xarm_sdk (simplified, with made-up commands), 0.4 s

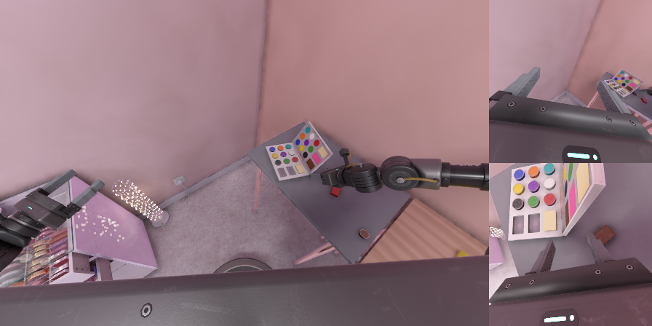R 500 -357 57, 60 18 -78, 28 -96 0, 62. L 392 435 255, 91 -41 -7, -40 -91 9, 110. Camera 124 -4 648, 61 -3 -79, -6 -100 0
right.set_servo_cartesian([499.9, -356.7, 56.6, 179.8, -39.0, 16.6])
right.set_gripper_position(480)
left.set_servo_cartesian([391.6, 435.0, 255.1, 128.7, -83.6, 27.1])
left.set_gripper_position(850)

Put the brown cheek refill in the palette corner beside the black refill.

right.set_servo_cartesian([517.6, -397.1, 51.9, 180.2, -39.3, 35.0])
left.set_servo_cartesian([392.0, 435.3, 254.8, 128.6, -83.6, 27.2])
